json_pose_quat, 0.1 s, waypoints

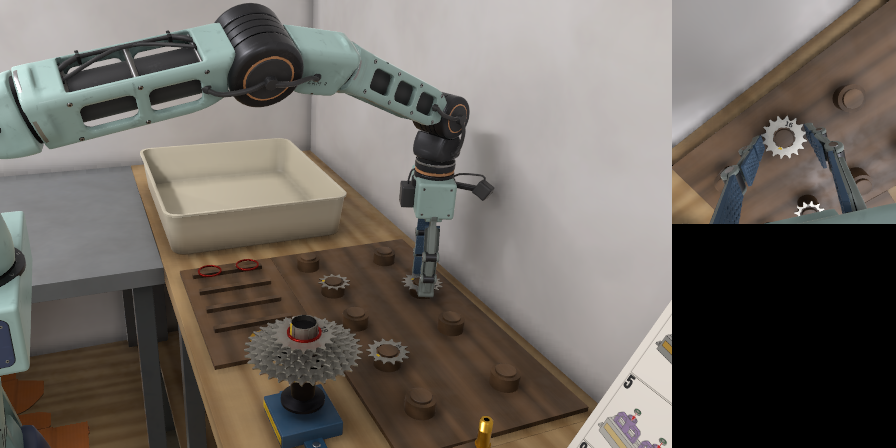R 701 98 46, 0 1 -100, -37 -93 -1, 67. Base. Camera 171 -753 574, 36 84 -41, 93 -38 3
{"arm": {"position": [0.701, 0.098, 0.046], "rotation": [0.004, -0.982, 0.189, 0.001], "gripper": 0.067}, "base": [0.000, 0.000, 0.000]}

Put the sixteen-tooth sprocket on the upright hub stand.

{"arm": {"position": [0.701, 0.097, 0.046], "rotation": [0.004, -0.981, 0.193, 0.001], "gripper": 0.062}, "base": [0.000, 0.001, 0.000]}
